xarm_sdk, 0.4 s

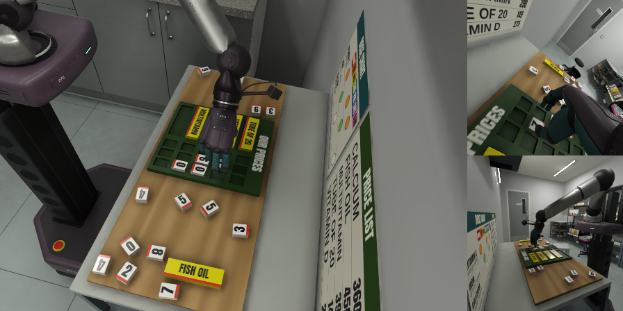R 559 -67 68, 0 0 -100, 0 -100 0, 36, tips 14 21 125, 24 72 126, 7 73 126, -10 41 65, -21 40 59. Base. Camera 642 -515 682, -8 61 -79, 97 22 7
arm.set_servo_cartesian([559.3, -67.4, 68.0, 179.9, 0.0, 0.0])
arm.set_gripper_position(322)
arm.move_thumb(14.4, 21.2, 124.5)
arm.move_index(23.7, 72.5, 125.6)
arm.move_middle(6.5, 72.6, 125.8)
arm.move_ring(-9.9, 41.0, 65.4)
arm.move_little(-21.4, 39.7, 58.6)
base.move(0.0, 0.0, 0.0)

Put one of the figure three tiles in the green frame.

arm.set_servo_cartesian([606.7, -157.3, 69.3, 179.9, 0.2, 5.6])
arm.set_gripper_position(326)
arm.move_thumb(14.5, 20.8, 124.5)
arm.move_index(23.7, 72.7, 125.6)
arm.move_middle(6.5, 72.8, 125.8)
arm.move_ring(-9.9, 40.1, 65.9)
arm.move_little(-21.2, 38.7, 59.7)
base.move(0.0, -0.1, 0.0)
